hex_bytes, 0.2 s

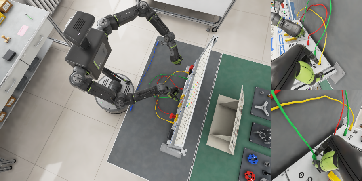R 231 1215 313, 59 56 -58, 30 51 81, 0, tips 11 36 124, 16 58 126, 7 44 65, -10 42 58, -21 41 53. L 280 1175 614, 76 63 -18, 35 -17 92, 16, tips 15 -25 124, 15 -68 125, 7 -44 74, -10 -40 66, -21 -39 60. Base. Camera 1290, -7 95 30, 100 7 0

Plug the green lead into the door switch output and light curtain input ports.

7E280381F800800800FFF800800800800800800800800800800800800800800800800800800800800800D5F800800800800800800800800800800800800800800800800800800
